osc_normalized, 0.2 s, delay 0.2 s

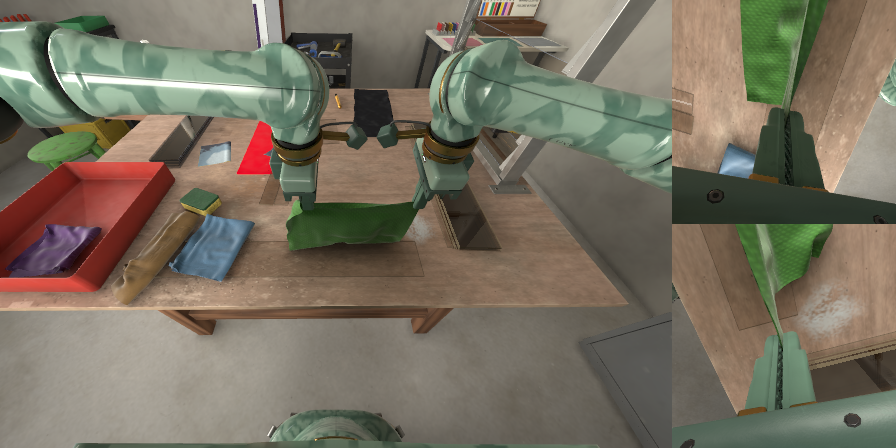R 498 -159 189, 14 -1 -99, 99 1 13, 2. L 495 54 189, 14 0 -99, -99 1 -14, 2. Base. Head 0 50. Camera 182 0 497, 64 0 -77, 0 -100 0

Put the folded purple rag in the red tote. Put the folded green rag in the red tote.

[-0.082, 0.002, -0.078, 0.000, 0.031, -0.012, 1.00, -0.079, 0.003, -0.083, -0.004, 0.031, -0.001, 1.00, 0.000, 0.000, 0.000, 0.000, 0.000]
